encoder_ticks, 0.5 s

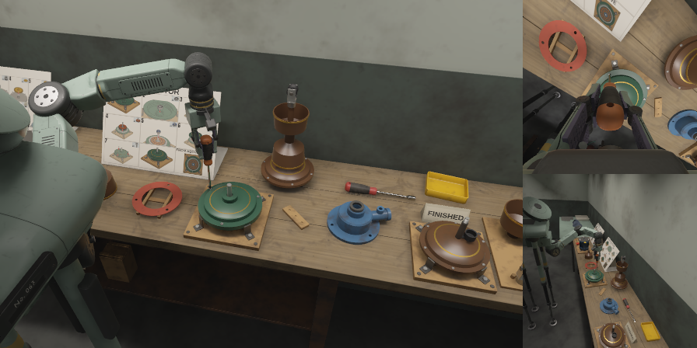R joints -34 114 76 100 64 98 73, 661 -172 225, 1 0 -100, 59 -81 0, 31. Torso joints 594. Base. Camera -223 -529 934, 74 16 -65, 22 -98 1
1662,3342,2917,3189,2779,3162,2877,31,594,0,0,2048

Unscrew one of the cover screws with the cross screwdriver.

1664,3345,2926,3185,2777,3157,2133,21,594,0,0,2048
